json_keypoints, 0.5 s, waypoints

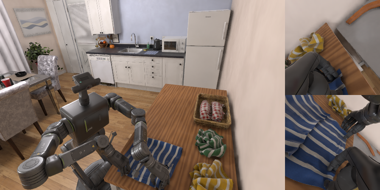R 465 -93 876, 1 0 -100, 97 26 1, 27, tips 15 22 125, 21 58 126, 4 70 126, -13 50 121, -27 60 110. L 688 -49 876, 2 1 -100, -97 -26 -2, 28, tips 15 -11 124, 21 -54 126, 4 -54 125, -12 -54 122, -28 -53 109. Base. Camera 946 -458 1674, -56 68 -48, 79 61 -6
{"right": {"points": [464.1, -93.1, 995.8, 442.1, -99.4, 875.7, 487.7, -87.0, 876.0], "thumb": [14.6, 21.8, 124.9], "index": [21.4, 58.1, 126.1], "middle": [4.2, 70.0, 125.9], "ring": [-12.6, 50.4, 121.4], "little": [-27.5, 60.0, 109.5]}, "left": {"points": [685.4, -49.8, 995.6, 664.9, -54.9, 875.1, 711.1, -42.7, 876.2], "thumb": [14.8, -11.2, 124.1], "index": [21.0, -54.3, 126.0], "middle": [4.1, -53.7, 125.5], "ring": [-12.2, -53.7, 121.8], "little": [-28.1, -53.2, 109.0]}, "base": [0.0, 0.0, 0.000]}

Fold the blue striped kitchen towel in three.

{"right": {"points": [463.3, -93.7, 990.9, 448.0, -98.0, 870.8, 479.3, -89.6, 870.9], "thumb": [15.0, 33.9, 124.1], "index": [20.7, 52.8, 125.2], "middle": [3.6, 68.4, 125.3], "ring": [-12.6, 48.1, 121.6], "little": [-27.6, 50.2, 109.6]}, "left": {"points": [686.6, -49.9, 991.5, 676.5, -51.7, 871.3, 699.7, -45.8, 871.7], "thumb": [16.0, -30.6, 122.6], "index": [20.6, -43.2, 123.4], "middle": [4.1, -47.5, 124.1], "ring": [-12.2, -47.2, 121.8], "little": [-27.3, -48.8, 109.1]}, "base": [-0.1, 0.4, 0.000]}
